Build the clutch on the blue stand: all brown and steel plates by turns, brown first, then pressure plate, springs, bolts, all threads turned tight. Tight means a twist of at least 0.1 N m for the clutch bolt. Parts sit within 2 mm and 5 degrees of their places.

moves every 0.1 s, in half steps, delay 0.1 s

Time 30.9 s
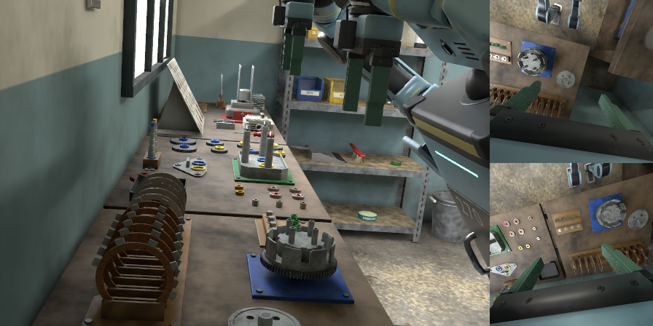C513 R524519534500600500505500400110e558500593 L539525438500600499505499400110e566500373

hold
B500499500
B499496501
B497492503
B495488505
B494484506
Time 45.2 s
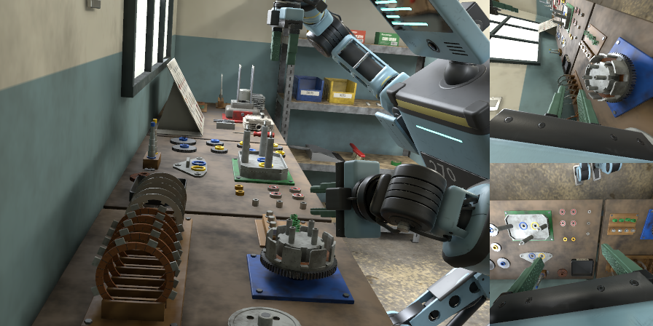C513 R525519610500600500527500404110e560500669 L534567472456533584508594467024e630568427

L447476542462492509500
L448480540462494509500
L448484540462494509500
L447486538462494509500
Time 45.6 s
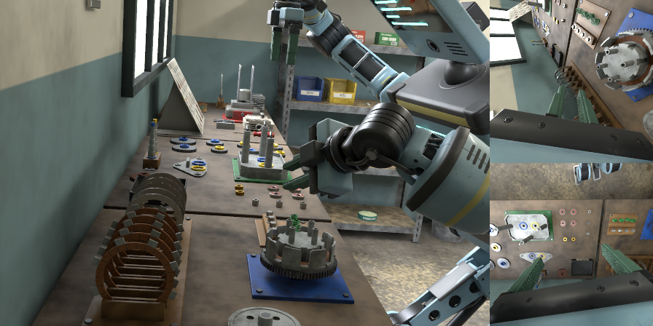C513 R525519610500600500527500404110e560500669 L521560482450555567504579439024e617561430

L447488538463496511500
L446494536463496511500
L445498534462494509500
L444504532462494509500
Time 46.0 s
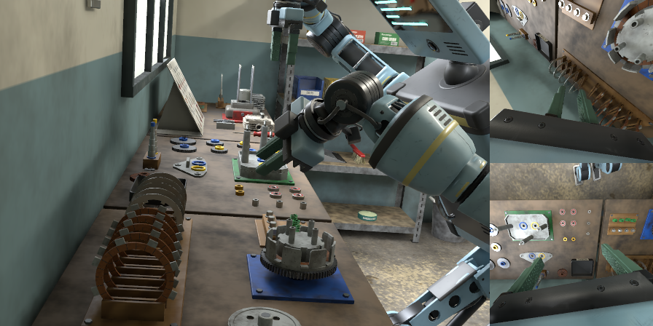C513 R525519610500600500527500404110e560500669 L509558489443567548502559420024e604554436

L444512532463494511500e451470538
L445522530464494508500
L444530526462494509500
L440546523462494509500
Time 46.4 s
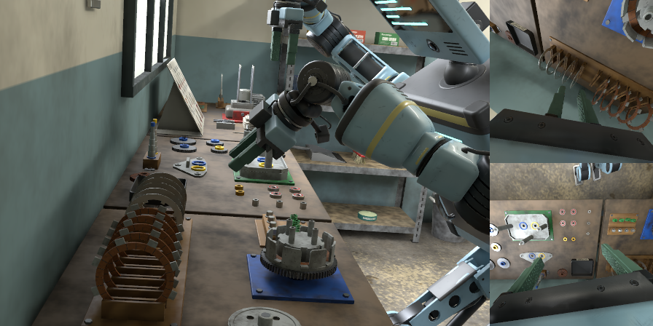C513 R525519610500600500527500404110e560500669 L497560496438574526503535406024e592548445

L440558519463496511500
L441562514467496509500
L444564513470496507500
L449558508480496505500
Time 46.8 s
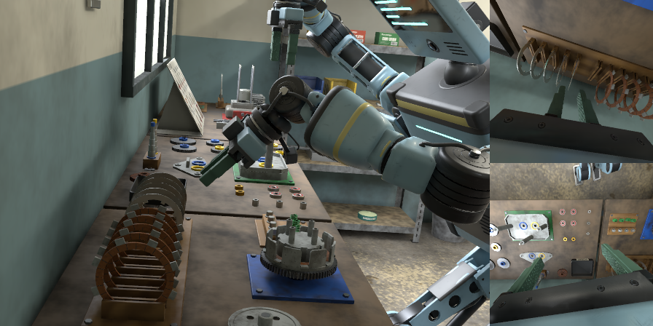C513 R525519610500600500527500404110e560500669 L484571500433574503504509400024e583549456

L455550503488498503500
L463540497
L472530497
L484516499501500502500
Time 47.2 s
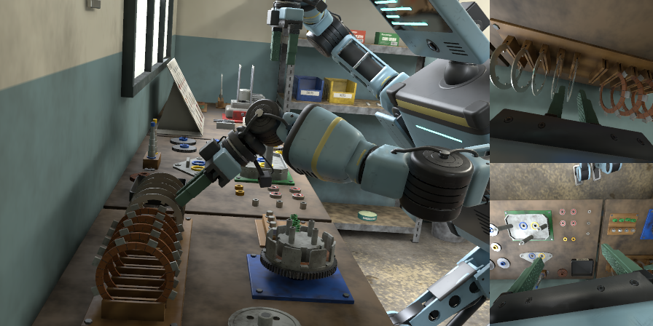C513 R525519610500600500527500404110e560500669 L474582501431572495506498400024e578552465

hold
L500502500
hold
hold
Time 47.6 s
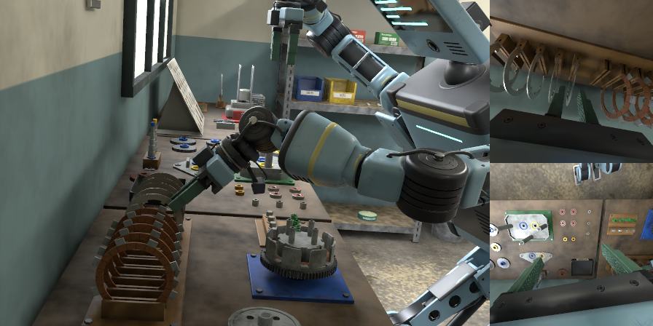C513 R525519610500600500527500404110e560500669 L472584501430572495506498400024e578553466

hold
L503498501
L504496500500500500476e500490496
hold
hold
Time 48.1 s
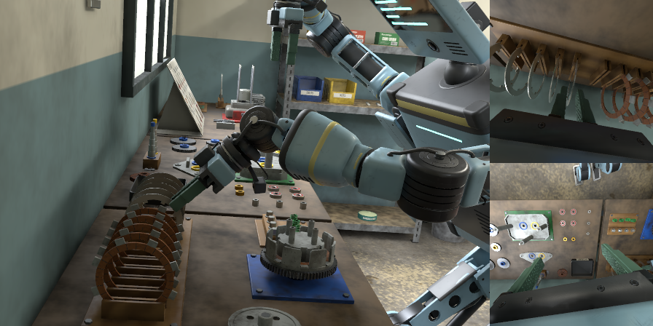C513 R525519610500600500527500404110e560500669 L473583501430572495506498400010e578553466

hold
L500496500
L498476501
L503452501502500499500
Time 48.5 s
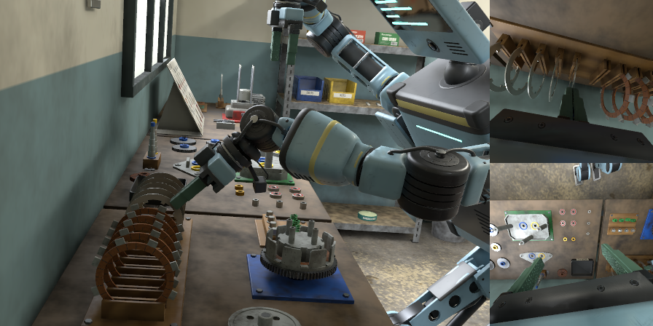C513 R525519610500600500527500404110e560500669 L473583501430572495506498400000e578552466

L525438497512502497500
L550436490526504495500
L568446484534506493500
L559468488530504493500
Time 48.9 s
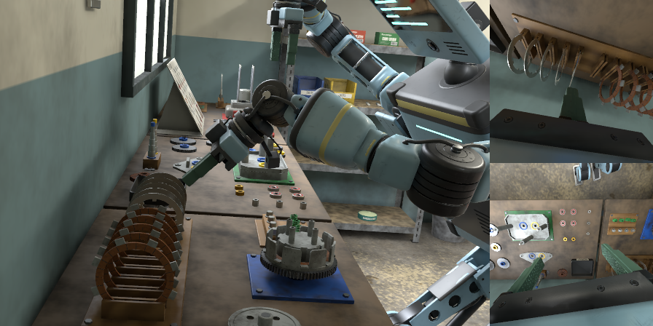C513 R525519611500600500527500404110e560500669 L480570500432573505504511401000e580548461

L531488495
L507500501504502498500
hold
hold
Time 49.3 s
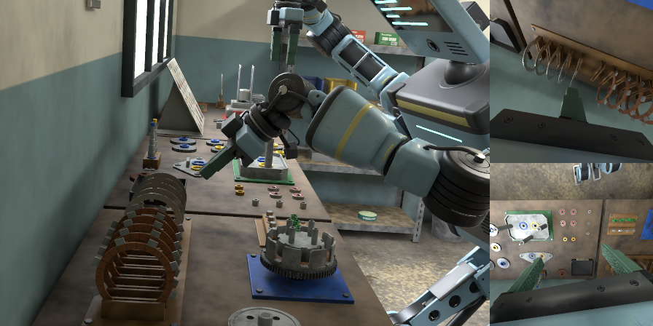C513 R525519611500600500527500404110e560500669 L485567499434574514503520402000e585549454

L496508511494500501524
L489518525488498503500
L479530541480496505500
L474538549474496505500
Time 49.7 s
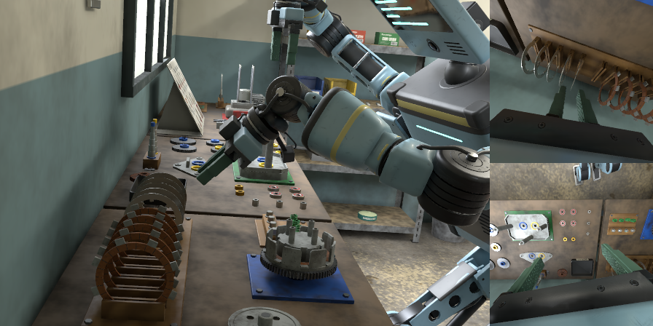C513 R525519610500600500527500404110e560500669 L484570502433574509503515401024e584550456

L472540544476496505500
L470538531482498504500
L470536516490498502500
L471532505
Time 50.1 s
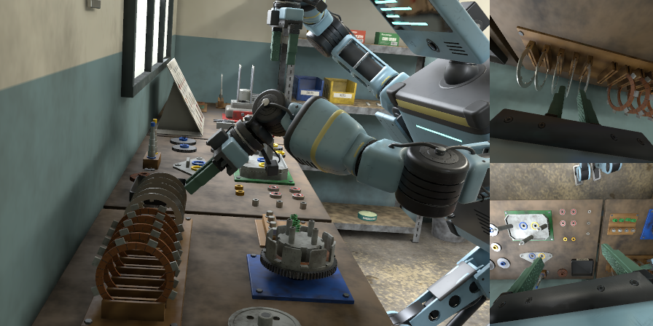C513 R525519611500600500527500404110e560500669 L478578510431572496505499400024e577551466

L475526498
L479518499
L488510499
L496504500
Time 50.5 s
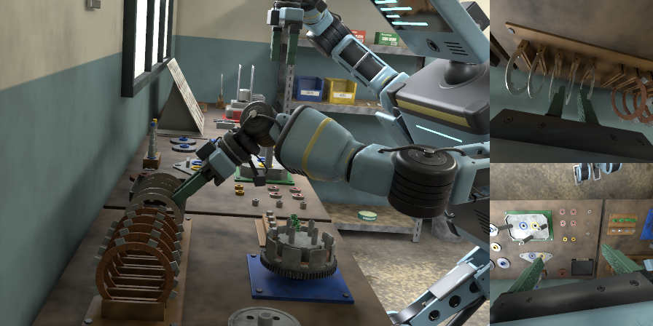C513 R525519610500600500527500404110e560500669 L473583510431572495506498400024e575553471

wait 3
L498500501
L498500501500500500476
L498500501
hold
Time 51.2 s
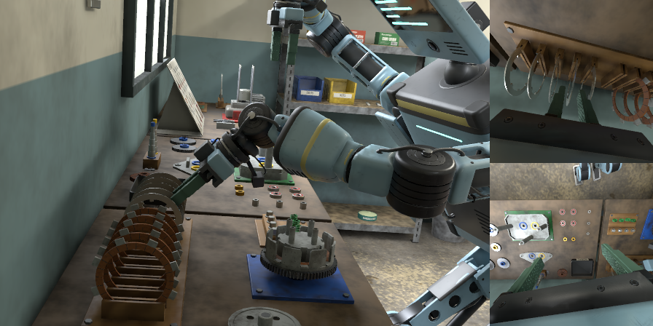C513 R525519610500600500527500404110e560500669 L472584510431572495505498400024e575553472

hold
L500498500
L500488500
L500478500
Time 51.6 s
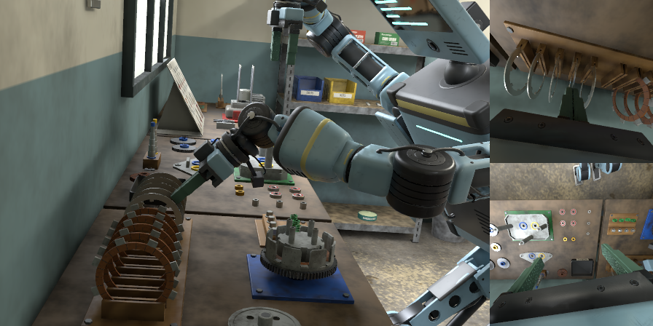C513 R525519610500600500527500404110e560500669 L472584510431572495505498400000e575553472

L500476500e499482498
L500480500
L500488500
hold
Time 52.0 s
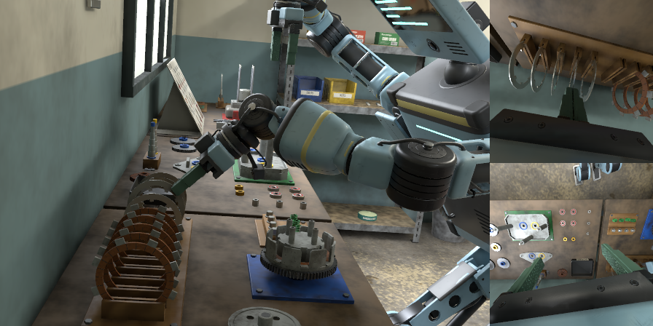C513 R525519610500600500527500404110e560500669 L472579510431572495505498400000e575550472

hold
L500476500
L508454498504502500500
L532448494516502497500
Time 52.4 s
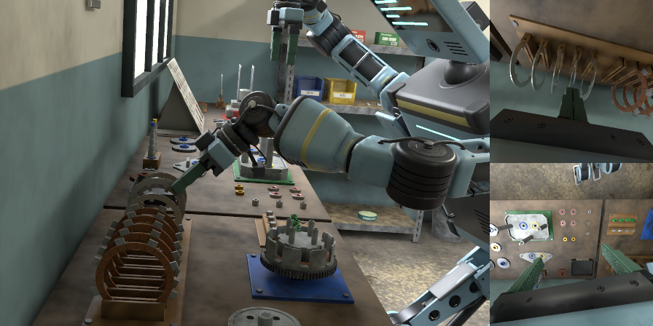C513 R525519610500600500527500404110e560500669 L472577510431572495505498400000e574549472

L559460486528504494500
L571468482536506492500
L573472482538506491500e545512426
L571478478538506491500
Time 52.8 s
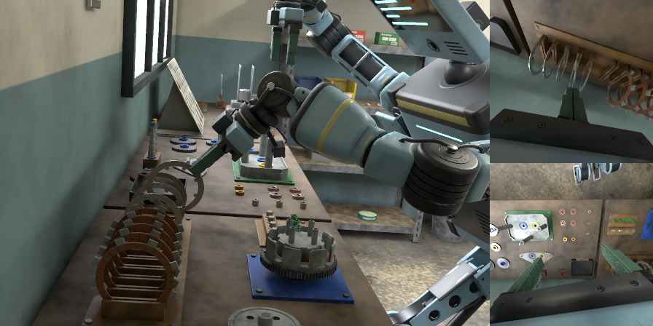C513 R525519610500600500527500404110e560500669 L482568508433574510503516401000e580549461

L570482474536506492500
L566486472536506492500
L565490470538506491500
L564494466538506491500
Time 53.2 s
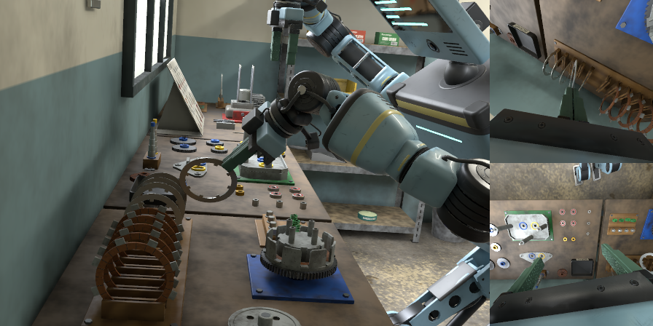C513 R525519610500600500527500404110e560500669 L495564504437572529501538408000e591554447

L562496462538508491500
L560500459536508492500
L558502458536506492500
L556504459538506491500
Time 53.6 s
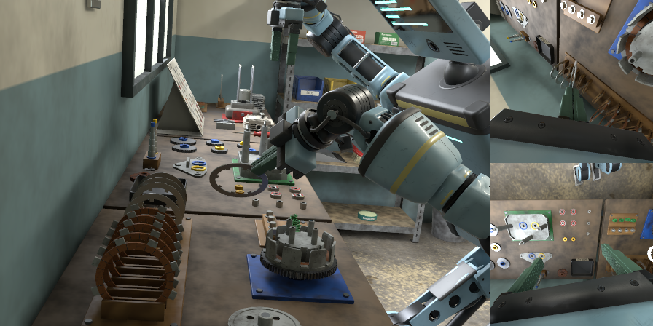C513 R525519610500600500527500404110e560500669 L510563495444563554500565424000e605561437

L554506460538506491500
L550510459536506492500e564524477
L547512458536506492500e560520481
L543514456536506492500
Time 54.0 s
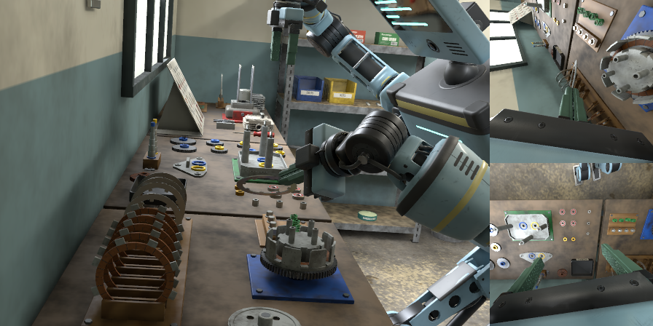C513 R525519610500600500527500404110e560500669 L521564488449551569501581442000e619567431

L542518456535508490500
L540522457535508490500
L536530459534506493500
L527544468528504494500
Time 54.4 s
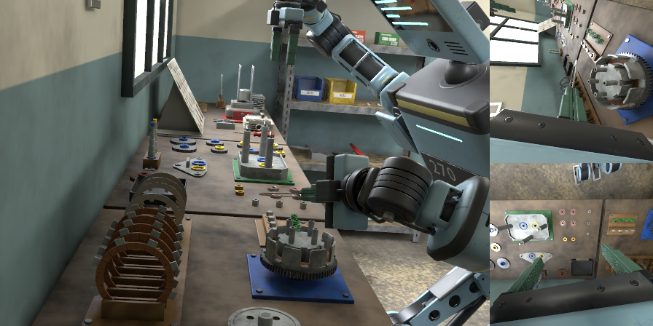C513 R525519610500600500527500404110e560500669 L532568478456531584505595468000e630572429

L519554480518502496500
L509548491510502498500
L501538497
L498520501
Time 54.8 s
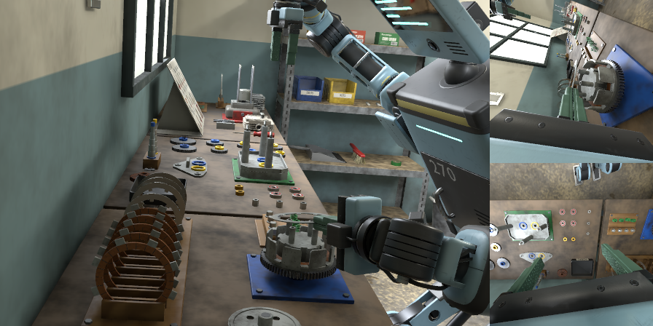C513 R525519610500600500527500404110e560500669 L536578473458519589507598483000e635579431

L500510500
hold
L500500500
hold
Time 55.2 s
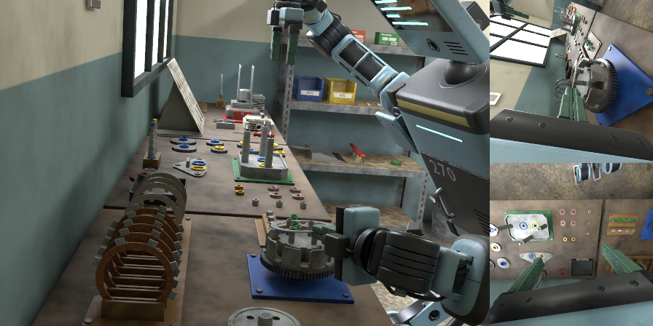C513 R525519610500600500527500404110e560500669 L536580473459519589507598483000e635580431

hold
L499510503
L500518504
L500522504
L500520500500498500500
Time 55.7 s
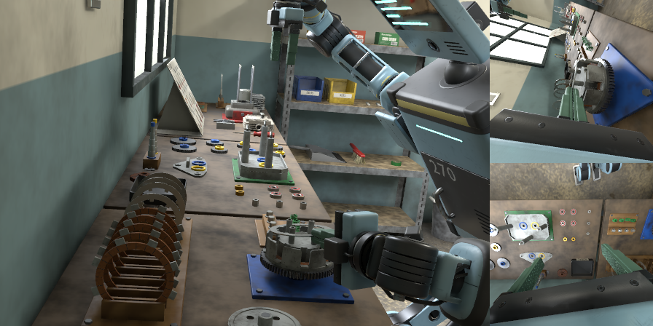C513 R525519610500600500527500404110e560500669 L536583473459519589507598483000e635581432

L500516500
L501510497
L503502492
L505498487
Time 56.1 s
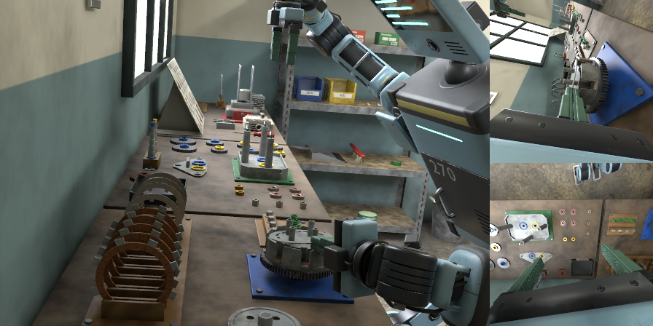C513 R525519610500600500527500404110e560500669 L536586473458519589508598483000e636582432

hold
L503500492
hold
hold
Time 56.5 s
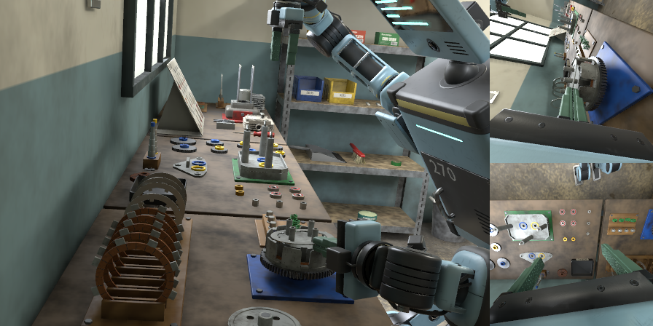C513 R525519610500600500527500404110e560500669 L537585472458519589508598483000e636582432

L500498500
L501496502
L497496508497500499500e496490495
L494498511
L495500509
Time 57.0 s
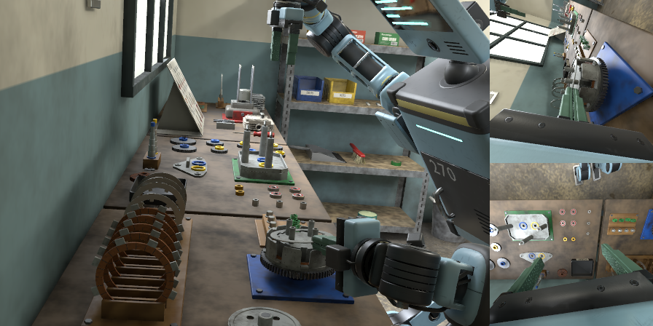C513 R525519610500600500527500404110e560500669 L537585473458520589508598482000e636581432

hold
L500504500
L500506500
L502504495
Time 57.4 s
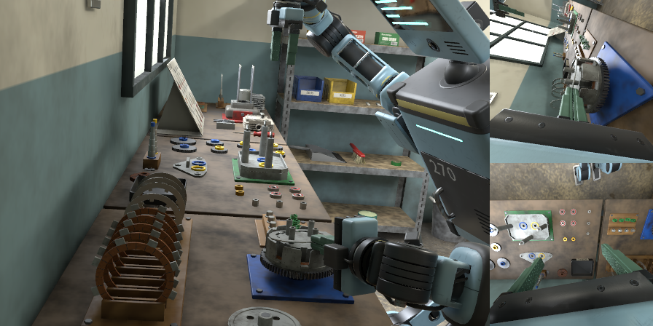C513 R525519610500600500527500404110e560500669 L536585473458520589508598482000e636581432

L506500489
L504500489
hold
hold
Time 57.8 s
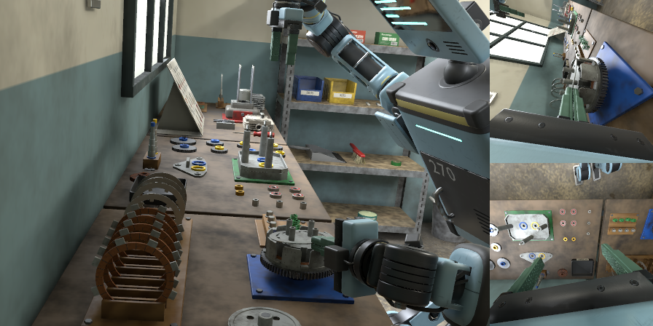C513 R525519611500600500527500404110e560500669 L537586473458520589508598482000e636581432

L509496481
L513494470
L515492462
L517486455497500499524
L511464477
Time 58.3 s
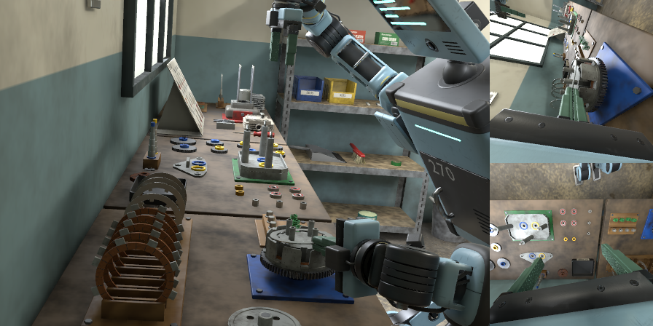C513 R525519611500600500527500404110e560500669 L538585470458520589508598482000e637580431

L503430488493500499500
L483420510483498501500
L466420516471496505500
L456438518466494507500
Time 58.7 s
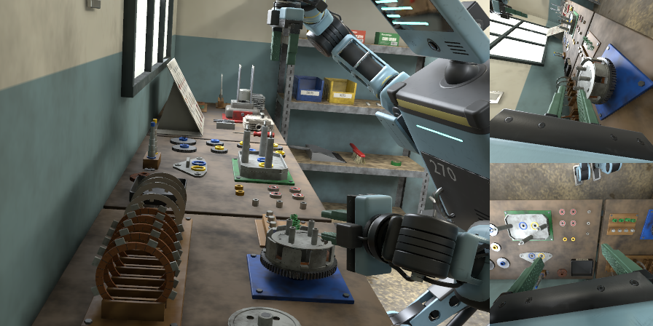C513 R525519610500600500527500404110e560500669 L538573467458526587509597476024e636574429

L450454516464494508500
L448468515464494508500
L447474514462492509500
L448480511462492509500e451460507
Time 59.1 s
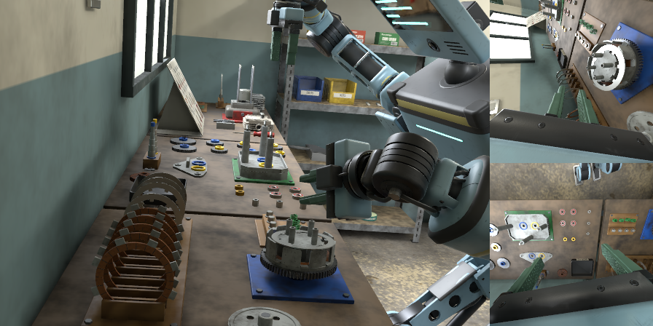C513 R525519610500600500527500404110e560500669 L527562471453545576505587452024e624566429

L449482508462494509500
L449484504462494509500
L449488504462494509500
L446492503462494509500
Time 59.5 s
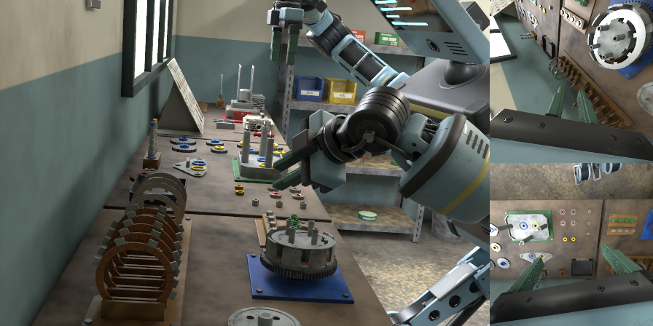C513 R525519610500600500527500404110e560500669 L517559473447559561503573432024e614558431

L446496503462494509500
L446502503463494511500
L447508505463496511500
L444518504462496509500
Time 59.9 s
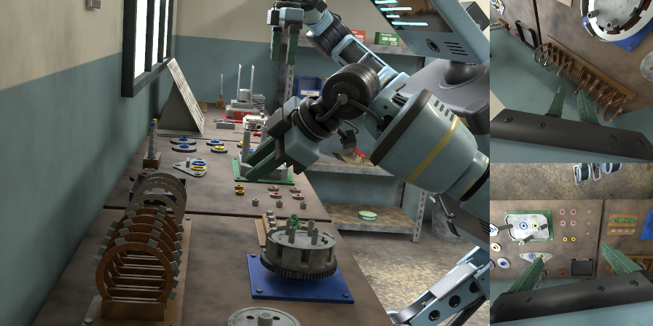C513 R525519610500600500527500404110e560500669 L504557473441571537502548412024e604553436

L443528505462494509500
L442540507463494511500
L442550507463494511500
L441556505465494510500e467504533
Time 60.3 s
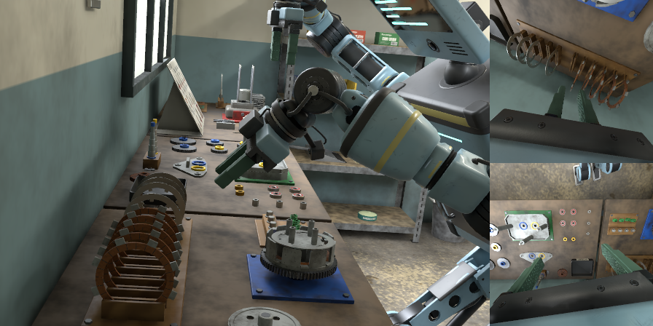C513 R525519610500600500527500404110e560500669 L492563474435575515503522403024e595551443

L443558505468496508500
L448554502478496506500
L454550501488498503500
L464540499
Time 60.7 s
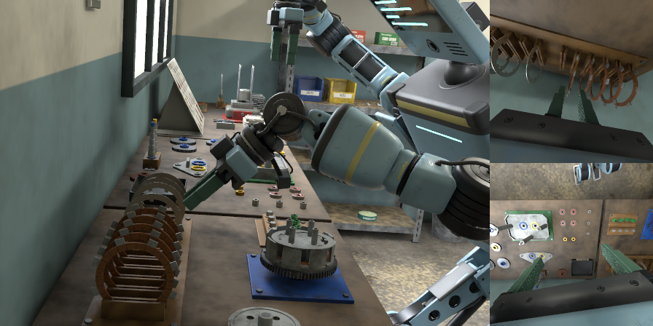C513 R525519610500600500527500404110e560500669 L480575475431572496505500400024e588553450

L472530497
L484516499
hold
L500500500
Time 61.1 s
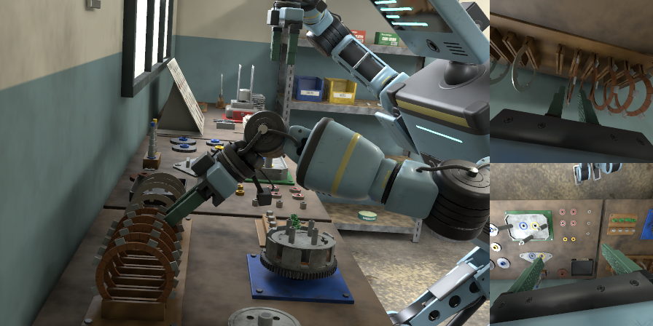C513 R525519610500600500527500404110e560500669 L474581474431572495505498400024e585555455

L500500500
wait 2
L502502499
L503504501500500500476
L502504499
